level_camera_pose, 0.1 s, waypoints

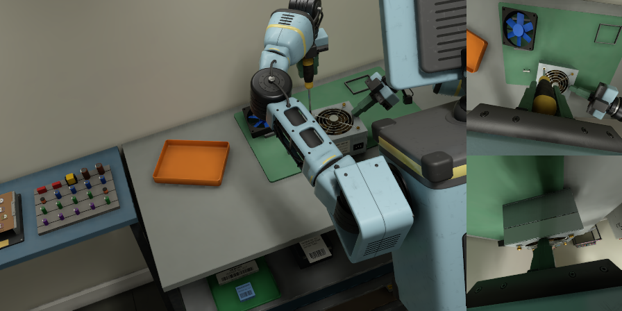R 234 1122 1231, -78 60 -19, 24 0 -97, 0. L 93 969 1257, 1 100 0, 98 -1 20, 31. Base. Camera 1235, -9 71 69, 99 13 0
R559780558422560481524500403000 L523742564501600500598499520031 B500500500

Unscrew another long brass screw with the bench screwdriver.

R559782558423561481524500403000 L523743564501600501559499581000
